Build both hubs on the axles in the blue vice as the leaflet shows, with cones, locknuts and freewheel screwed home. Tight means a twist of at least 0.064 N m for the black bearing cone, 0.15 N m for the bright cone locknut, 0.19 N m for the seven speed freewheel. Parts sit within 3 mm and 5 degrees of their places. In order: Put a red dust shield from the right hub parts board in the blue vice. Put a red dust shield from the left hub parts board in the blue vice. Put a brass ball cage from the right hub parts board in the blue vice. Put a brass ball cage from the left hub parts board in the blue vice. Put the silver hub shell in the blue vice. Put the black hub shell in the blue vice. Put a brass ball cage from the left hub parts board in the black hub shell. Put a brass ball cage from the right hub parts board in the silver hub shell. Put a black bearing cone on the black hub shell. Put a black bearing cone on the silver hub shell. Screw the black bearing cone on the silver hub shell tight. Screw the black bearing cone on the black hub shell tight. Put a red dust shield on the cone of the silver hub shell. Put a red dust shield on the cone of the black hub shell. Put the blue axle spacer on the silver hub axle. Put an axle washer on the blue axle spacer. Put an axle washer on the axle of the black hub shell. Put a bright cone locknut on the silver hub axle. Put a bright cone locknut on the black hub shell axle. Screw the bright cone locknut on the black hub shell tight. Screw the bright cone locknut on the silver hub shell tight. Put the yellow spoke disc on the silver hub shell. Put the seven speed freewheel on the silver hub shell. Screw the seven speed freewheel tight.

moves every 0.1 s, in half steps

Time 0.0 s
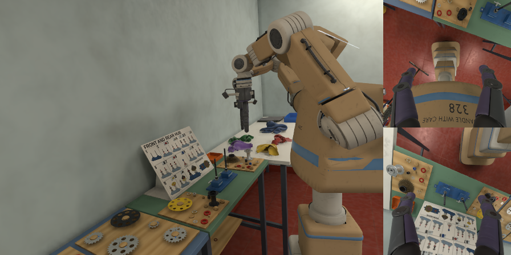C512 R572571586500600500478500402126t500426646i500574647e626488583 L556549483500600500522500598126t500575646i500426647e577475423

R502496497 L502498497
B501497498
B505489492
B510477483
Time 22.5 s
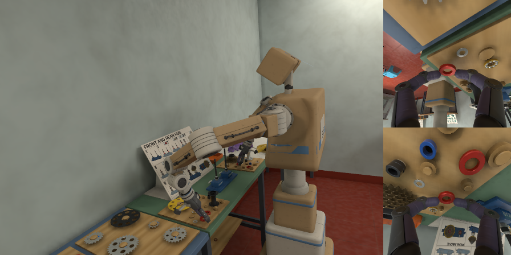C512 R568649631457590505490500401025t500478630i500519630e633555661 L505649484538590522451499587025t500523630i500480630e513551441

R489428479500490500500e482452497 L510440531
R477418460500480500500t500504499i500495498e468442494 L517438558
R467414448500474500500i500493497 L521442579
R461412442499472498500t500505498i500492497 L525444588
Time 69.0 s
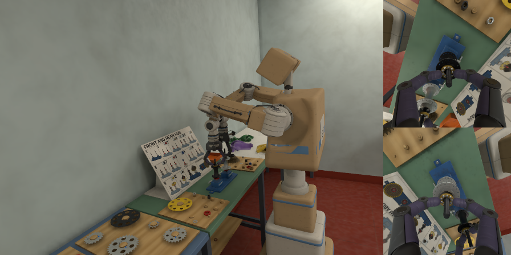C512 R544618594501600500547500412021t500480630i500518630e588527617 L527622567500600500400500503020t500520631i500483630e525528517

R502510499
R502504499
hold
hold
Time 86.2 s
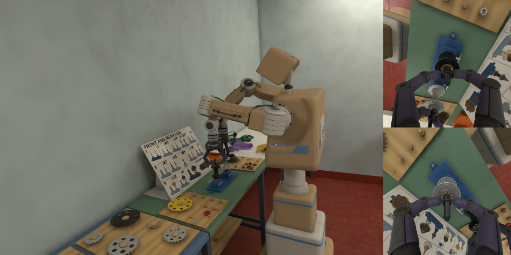C512 R543619594501600500522500403021t500481630i500519631e589520613 L526621567500600500402500521022t500520630i500481630e523531516

R504498500500382500500e499508503 L502498499500382500500e502500503
R502498499500380500500e497504499 L502496499500382500500e504500502
R502498499500382500500e497504499 L503496498500382500500e501504502
R502498499500382500500e499502498 L502498499500382500500e502502503
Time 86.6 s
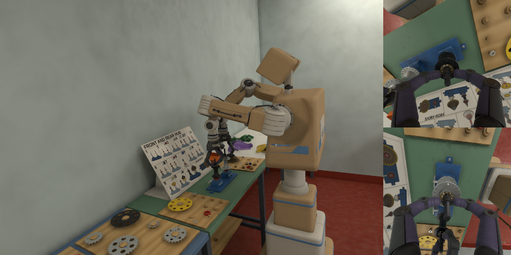C512 R543619594500600500592500461021t500481630i500519631e589521613 L526621567500600500426500433022t500519630i500481630e523531517

R504498500500384500500e498504501 L501498497500382500500e501502502
R504498500500384500500e499504503 L502498499500384500500e501502502
R503498501501382502500t500505501i500495500e500502500 L503496498500382500500t500495500i500504501e498504501
R502498499501382502500e500502500 L503498498500382500500e501500502
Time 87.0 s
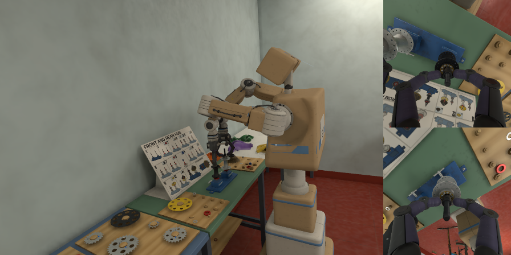C512 R544619594500600500591500542019t500482630i500518631e589521614 L526621567500600499499499400020t500518630i500482630e523531517

R502496499500388500500t500504500i500495500e498506501 L501496497500388500500t500495500i500505500
R502496499500430500500t500498500i500495500 L502496499500430500500t500502500i500505500
R503498501500478500500t500500498i500497498 L502498499500478500500i500505500
R503498501500542500500t500505497i500492495 L502498499500542500500t500499498i500503498
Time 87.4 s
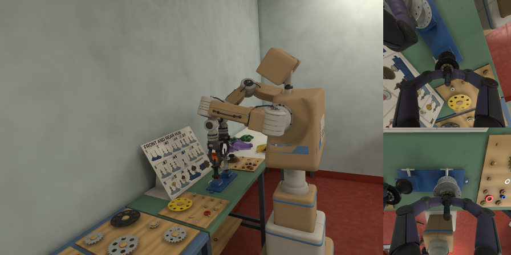C512 R544619594500600500558500581013t500483630i500513631e589521614 L526621567500600499549499413014t500517630i500487631e523532517

R502498499500590500500t500509495i500486491 L502498496500590500500t500493496i500509494e508478502
R502498499500612500500t500509495i500486491 L503498498500612500500t500490495i500514491
R502498499500618500500t500509496i500485492 L503498498500618500500i500514491
R502498499500618500500 L503498498500618500500t500491496i500516491
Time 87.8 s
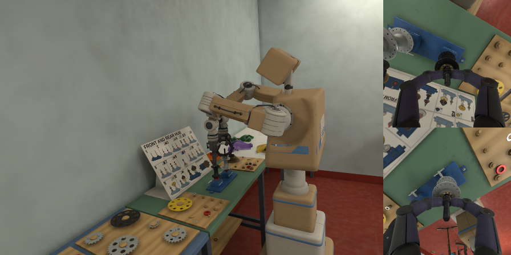C512 R544619594500600500597500523010t500486629i500513630e588526617 L526621567500600499479499402011t500514629i500487630e525528517

R502498499500616500500e496520505 L503498498500616500500
R502498499500616500500t500509495i500484491 L503498498500618500500
R502498499500616500500 L503498498500616500500
R503498501500620500500e497514502 L501498497500618500500
